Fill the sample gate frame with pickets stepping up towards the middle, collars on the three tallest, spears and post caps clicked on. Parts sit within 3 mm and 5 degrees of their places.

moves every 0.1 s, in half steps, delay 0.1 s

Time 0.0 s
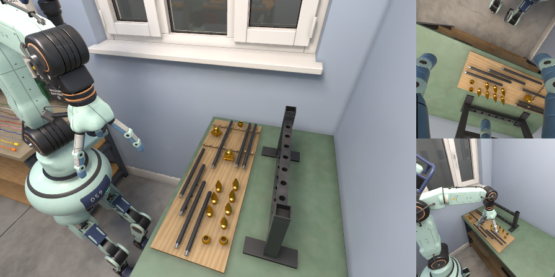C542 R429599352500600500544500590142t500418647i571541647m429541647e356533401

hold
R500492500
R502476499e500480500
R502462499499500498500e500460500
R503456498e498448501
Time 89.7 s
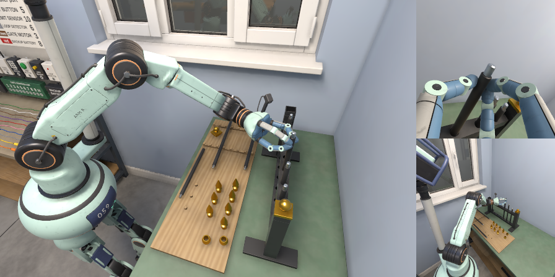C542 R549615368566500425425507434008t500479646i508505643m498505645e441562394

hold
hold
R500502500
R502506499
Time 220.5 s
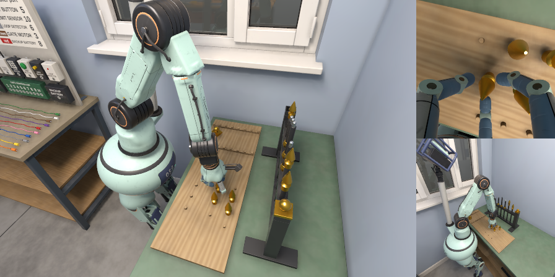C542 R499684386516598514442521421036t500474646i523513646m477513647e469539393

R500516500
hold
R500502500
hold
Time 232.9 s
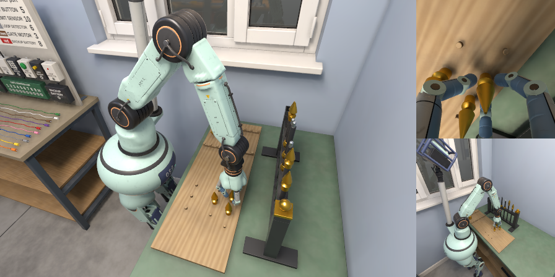C542 R512687374500600500596500472028t500478647i520511647m481511647e478546393

Rt500505500i496498500m505497500
Rt500505500i496498500m505497500
Rt500505500i496497500m505497500
Rt500505500i496497500m503498500
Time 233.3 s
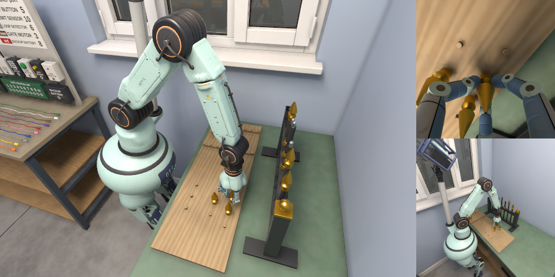C542 R512687374500600500596500472018t500484647i515509647m486508647e478546393

Rt500500499i496497500m500500499
Rt500503498i496498498m506497497
Rt500509495i489494493m514492492
Rt500513494i486492491m517490491
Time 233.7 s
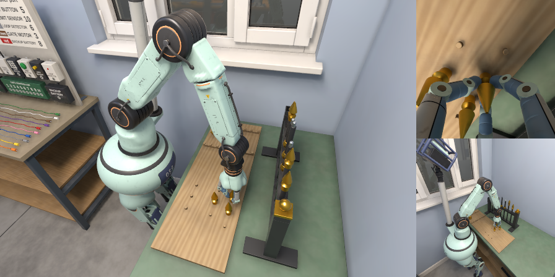C542 R512687374500600500596500472014t500485646i513507647m487508647e478546393

hold
Rt500511495
Ri486493492
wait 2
R500494500
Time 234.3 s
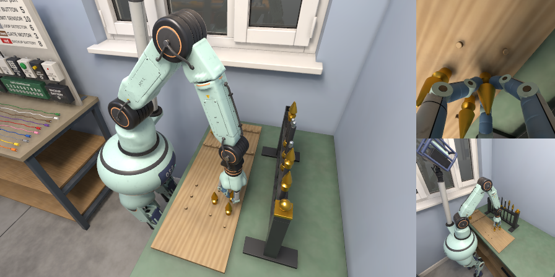C542 R512687374500600500596500472012t500487646i513507646m488507647e478546393

R500486500
R503470501501500502500
R509454504
R519432510503502505500
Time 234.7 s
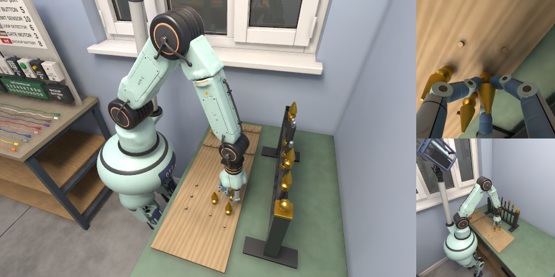C542 R512684374500600500596500472012t500487646i513507646m488507647e476544394

R529412515506504510500
R541396520507504512500i485492491m515490490
R551390524506502510500t500512494i483491490m517489489
R555386528506502510500t500514493i481490488m519488487
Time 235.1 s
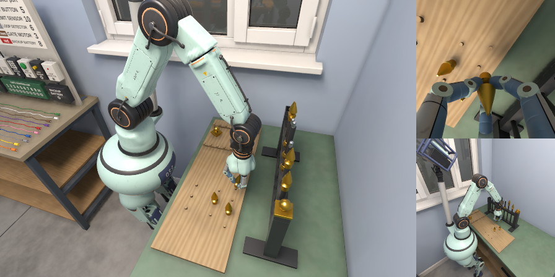C542 R518665378494600504595506470012t500487646i513507646m488507647e470537401

R556386530505502509500i480490487m520487486
R554388529502502508500
R552386530503504510500
R550386531501504511500
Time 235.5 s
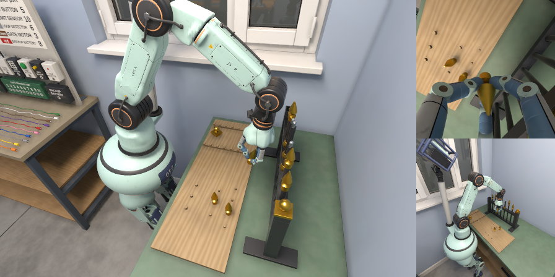C542 R529640384488599506594513469011t500487646i513507646m488507647e466534406

R552386530500504509500
R556388530
R562394529498502497500
R567412521494498485500
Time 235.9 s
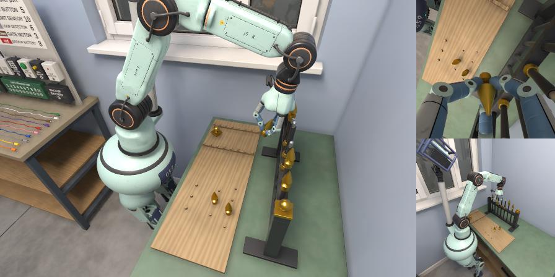C542 R540615391483598507592518466011t500487646i513507646m488507647e469535409

R572428517492496474500
R566456511493494472500
R551484505494494473500
R531504503496496484500
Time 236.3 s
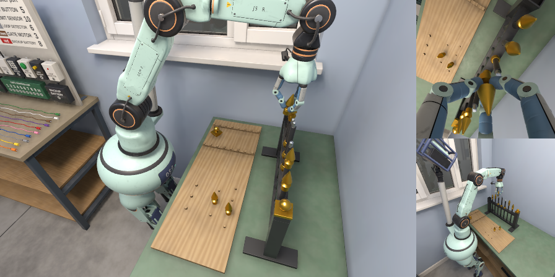C542 R555599395498600501595502468011t500487646i513507646m488507647e471536411

R512512500498498492500
R504510500t500511495i483491490m518489489
R502502499t500509496i485493492m515491491
hold
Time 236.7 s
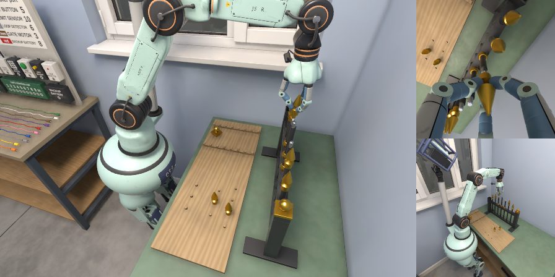C542 R560601395506600499595494470011t500487646i513507646m488507647e470535412

hold
R500502500
R500508500
R499512498497500499500
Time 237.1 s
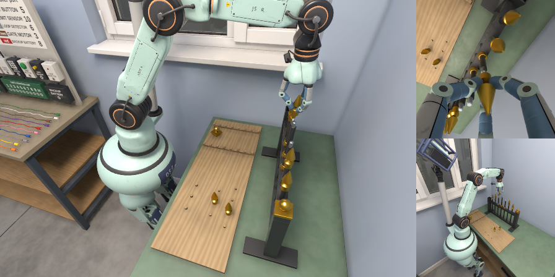C542 R560601395506600499595494470012t500487646i513507646m488507647e470535412

R499512498
R500510500
R500510500497500499500
R500510500
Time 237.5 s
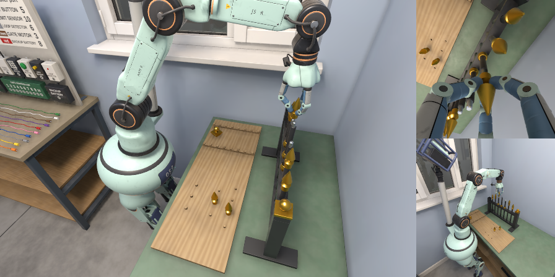C542 R560604395506600498595493470012t500487646i513507646m488507647e470535412

R500510500
R500512500
R499512498
R500510500
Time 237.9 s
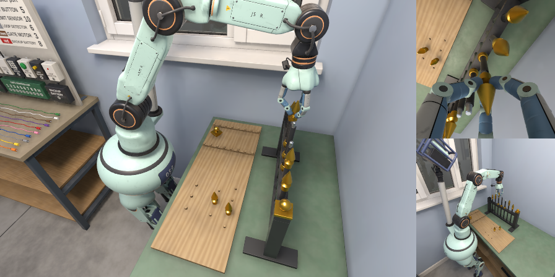C542 R560606394507600497595493470012t500487646i513507646m488507647e470535412

R500512500
R500514500t500511495i483492490m517490490
R500514500t500512494i481491488m519489488
R500516500t500514493i479490486m520488486
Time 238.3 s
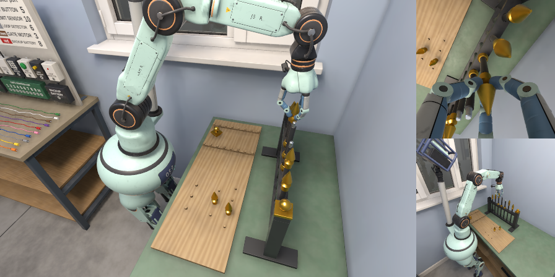C542 R560608394507600497595493470011t500487646i513507646m488507647e470535412

R500518500
R502518499
Ri480490487
hold
hold
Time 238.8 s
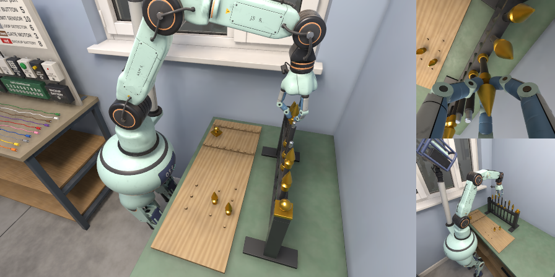C542 R560609394507600497595492470011t500487645i512508646m488507646e470535412

R500508500t500507497i488494494m512493494
R500504500t500501500i499499500m501499500
Rt500498500i502501500m498501500
Rt500496500i504502500m496502500
Rt500490500i508504500m491505500
Rt500486501i511506500m489506500
Rt500486501i509505500m490505500
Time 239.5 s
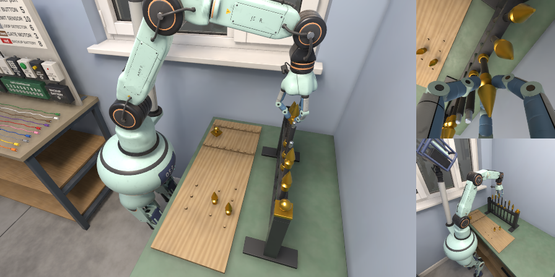C542 R560610394507600497595493470024t500481646i517510646m483510647e470535412

Rt500495501i504502500m496502500
hold
Rt500502500i499499500
R500498500
R500490500t500501500
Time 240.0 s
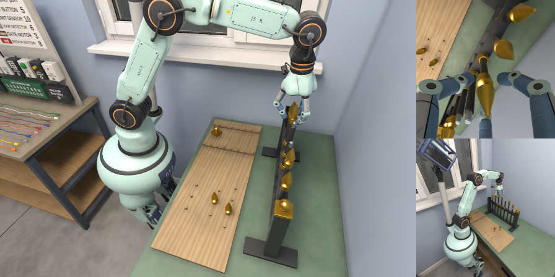C542 R560610394507600497595493470038t500473647i523513646m477513647e470535412

R500478500
R501460502
R502446499m501500500
R499442489503506498500
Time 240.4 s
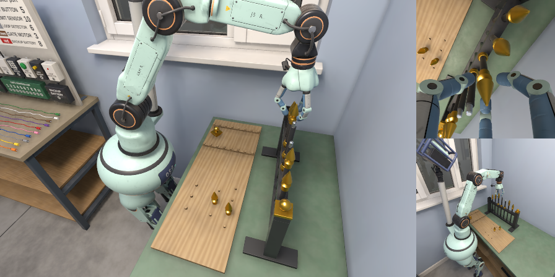C542 R560605394507600497595493470037t500474647i523513646m477513647e470535412

R492448477510512497500
R474468458514512504500
R456494442516508512500
R440528442515496519500
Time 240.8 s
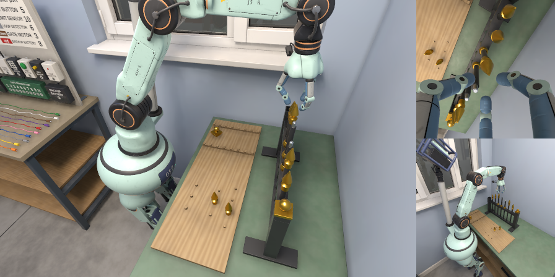C542 R557594389507600503593495463036t500474647i523513646m478513647e468534410

R428558454510484522500
R428584467500482509500
R437600474493488492500
R444604470488496484500
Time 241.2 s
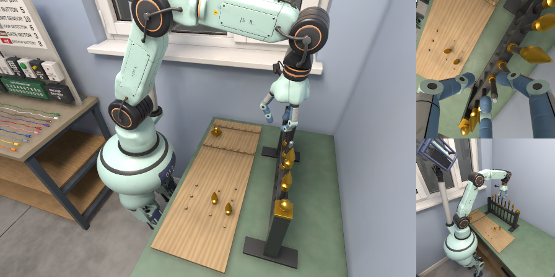C542 R543606379495599510595507471036t500474647i523513646m478513647e465533405

R449606462487500482500
R447604456488502486500
R442602455490502494500
R436598460495502503500
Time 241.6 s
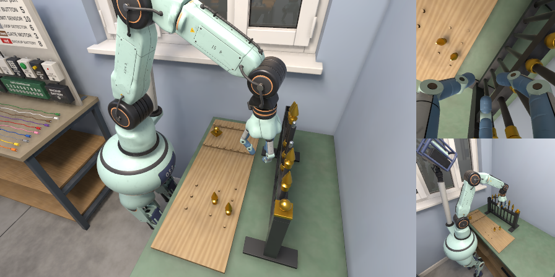C542 R531629371507600502596494472036t500474647i523513646m478513647e456529406

R433598467498502508500
R431600472500502509500
R436600481502502508500
R446594487500500504500
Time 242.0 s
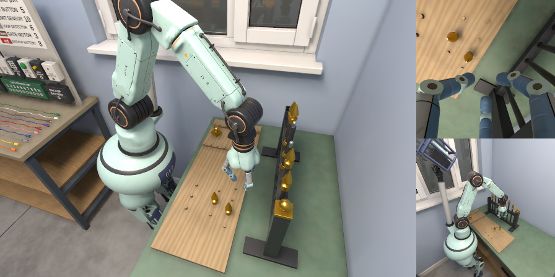C542 R516651363503600500596497471036t500474647i523513646m478513647e459532400

R460582491498498504500
R476556495
R490532499498498501500
R497514499
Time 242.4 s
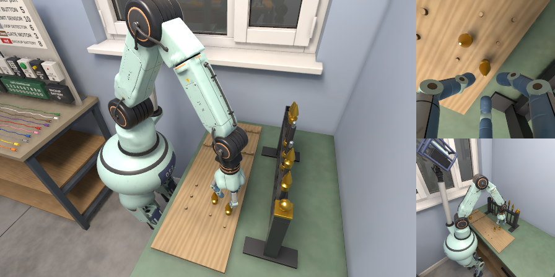C542 R507669361500600500596500471036t500474647i523513646m478513647e465537394

R498504501
hold
hold
R502508499
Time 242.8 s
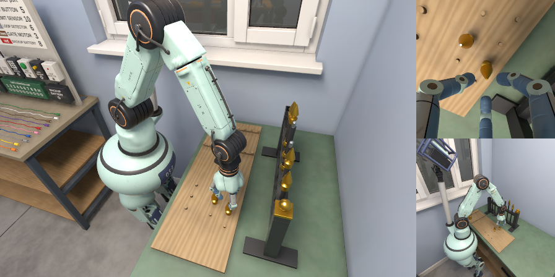C542 R507670361500600500596500472036t500474647i523513646m478513647e466537393

R502520499
R503532501
R503540501
R500542500
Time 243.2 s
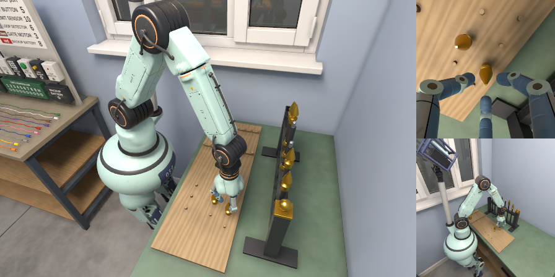C542 R507676361500600500596500472036t500474647i523513646m478513647e469540391

R500538500
R500534500
R500532500
R500524500
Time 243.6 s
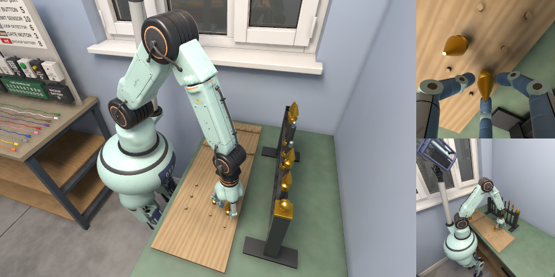C542 R507684361500600500596500472036t500474647i523513646m478513647e474544388

R500514500
R498508501
hold
R500500500
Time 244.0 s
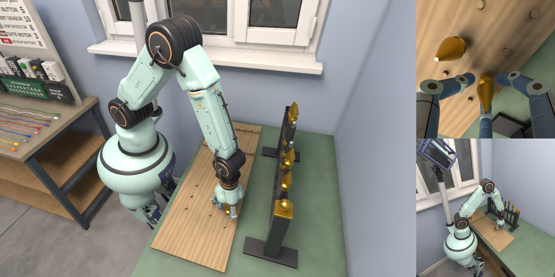C542 R507687361500600500596500472036t500474647i523513646m478513647e476547386

hold
Rt500505500i497498500m504497500
hold
Rt500505500i496498500m504497500
Rt500505500i496498500m504497500
Rt500505500m504498500
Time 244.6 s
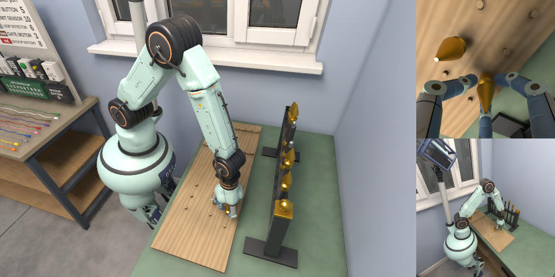C542 R507687361500600500596500472028t500479647i520511646m481511647e476547386

Rt500505500i496498500m504498500
Rt500505500i496498500m505498500
Rt500505500m505497500
Rt500505500i496498500m505497500
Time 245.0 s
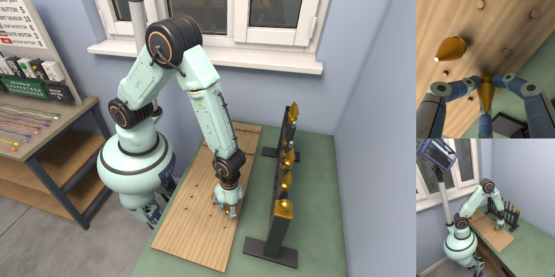C542 R507687361500600500596500472018t500484647i516509646m485509647e476547386

Rt500500499i496498500m500500499
Rt500504498i496498498m505497497
Rt500510494i489494493m513492492
Rt500516492i484490489m519489488
